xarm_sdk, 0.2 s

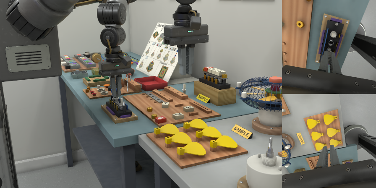R 450 -350 1073, 0 0 -100, -100 -7 0, 8. L 332 1 928, 0 0 -100, -100 -8 0, 7. Base. Camera 69 -1175 1274, 28 92 -28, 95 -30 -3
right.set_servo_cartesian([450.0, -350.4, 1073.4, -180.0, 0.1, -86.0])
right.set_gripper_position(63)
left.set_servo_cartesian([332.3, 0.9, 928.0, -179.9, -0.1, -85.5])
left.set_gripper_position(53)
base.move(0.0, 0.0, 0.0)

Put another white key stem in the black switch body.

right.set_servo_cartesian([450.0, -350.5, 1073.3, -180.0, 0.1, -86.0])
right.set_gripper_position(70)
left.set_servo_cartesian([332.2, 1.4, 918.9, -179.9, -0.1, -85.6])
left.set_gripper_position(0)
